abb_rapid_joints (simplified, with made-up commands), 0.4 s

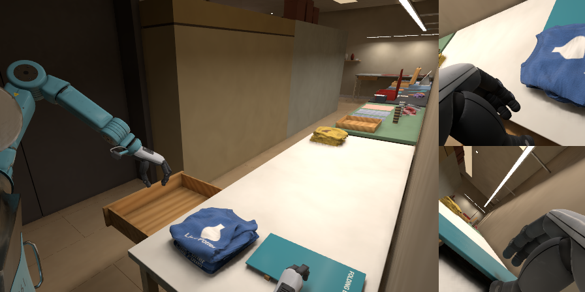R joints 45 30 -36 71 -29 -2 70, 729 -229 834, 73 22 -64, 61 19 77, 32, tips 15 23 124, 21 70 125, 4 70 125. L joints -13 147 15 121 90 -20 57, 516 237 995, 1 -1 -100, -97 26 -1, 34, tips 15 -22 124, 21 -72 125, 4 -72 125. Torso joints 229. Base. Camera 291 -551 1413, 50 80 -34, 85 -53 -1
T_ROB_R: MoveAbsJ [44.5,29.8,-35.5,71.0,-28.9,-1.5,70.0], v10, fine, tool0;
T_ROB_R: g_MoveTo 32.2;
T_ROB_R: Set_thumb [15.4,23.2,123.8];
T_ROB_R: Set_index [21.0,70.5,125.4];
T_ROB_R: Set_middle [4.1,70.4,125.2];
T_ROB_L: MoveAbsJ [-13.0,146.8,14.7,121.3,90.2,-20.0,56.7], v10, fine, tool0;
T_ROB_L: g_MoveTo 34.3;
T_ROB_L: Set_thumb [15.4,-22.4,124.2];
T_ROB_L: Set_index [20.9,-71.7,125.1];
T_ROB_L: Set_middle [3.7,-71.6,124.7];
Set_torso [229.3];
Set_base [0.0,0.0,0.0];

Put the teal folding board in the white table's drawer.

T_ROB_R: MoveAbsJ [48.4,25.6,-35.3,63.5,-29.6,1.0,68.6], v80, fine, tool0;
T_ROB_R: g_MoveTo 31.4;
T_ROB_R: Set_thumb [15.0,23.3,124.5];
T_ROB_R: Set_index [21.0,70.7,125.3];
T_ROB_R: Set_middle [4.1,70.6,125.3];
T_ROB_L: MoveAbsJ [-13.1,146.7,14.7,121.3,90.2,-20.0,56.7], v10, fine, tool0;
T_ROB_L: Set_thumb [15.6,-22.3,124.1];
T_ROB_L: Set_index [21.0,-71.9,125.2];
T_ROB_L: Set_middle [4.1,-71.9,124.8];
Set_base [0.1,0.0,0.0];
